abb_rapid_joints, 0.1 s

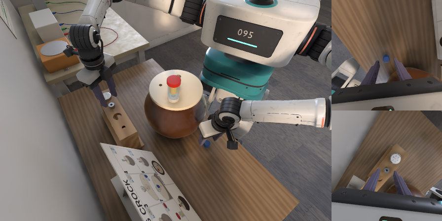R joints 121 58 -122 93 -74 85 116, 477 -363 913, 0 0 -100, -100 -7 0, 50. L joints 103 20 -119 108 -77 56 -50, 364 29 778, -11 -14 -98, 77 -63 0, 53. Torso joints 285. Base. Camera 749 75 1441, -51 -33 -80, -53 85 -1
T_ROB_R: MoveAbsJ [121.3,57.9,-121.8,93.1,-74.3,85.0,115.8], vmax, fine, tool0;
T_ROB_R: g_MoveTo 49.6;
T_ROB_L: MoveAbsJ [102.8,19.7,-119.0,107.7,-76.8,56.3,-49.9], vmax, fine, tool0;
T_ROB_L: g_MoveTo 53.1;
Set_torso [285.5];
Set_base [0.0,0.0,0.0];

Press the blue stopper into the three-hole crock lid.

T_ROB_L: MoveAbsJ [100.6,19.0,-120.3,106.7,-79.1,54.6,-49.4], vmax, fine, tool0;
